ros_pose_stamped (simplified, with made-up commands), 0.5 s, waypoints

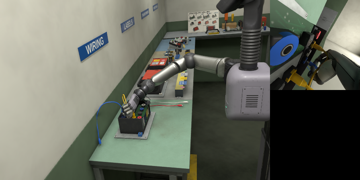R 616 -16 964, 87 24 -44, -26 97 1, 2, tips 15 28 90, 16 46 92, 5 38 52, -9 37 47. Base. Camera 236 927 1523, 27 -87 -40, -96 -24 -12
pose: {position: {x: 0.6161, y: -0.0157, z: 0.9645}, orientation: {x: -0.110, y: 0.840, z: 0.072, w: 0.526}}
gripper: {position: 0.0017}
thumb: {thumb_x: 0.0153, thumb_y: 0.0281, thumb_z: 0.0902}
index: {index_x: 0.0155, index_y: 0.0464, index_z: 0.0916}
middle: {middle_x: 0.0052, middle_y: 0.0384, middle_z: 0.0523}
ring: {ring_x: -0.0087, ring_y: 0.0368, ring_z: 0.0466}
base: {forward: 0.0000, left: 0.0000, turn_left: 0.000}

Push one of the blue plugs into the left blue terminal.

pose: {position: {x: 0.6158, y: -0.0167, z: 0.9581}, orientation: {x: -0.110, y: 0.856, z: 0.072, w: 0.500}}
gripper: {position: 0.0000}
thumb: {thumb_x: 0.0176, thumb_y: 0.0498, thumb_z: 0.0768}
index: {index_x: 0.0200, index_y: 0.0264, index_z: 0.0764}
middle: {middle_x: 0.0052, middle_y: 0.0384, middle_z: 0.0524}
ring: {ring_x: -0.0087, ring_y: 0.0368, ring_z: 0.0467}
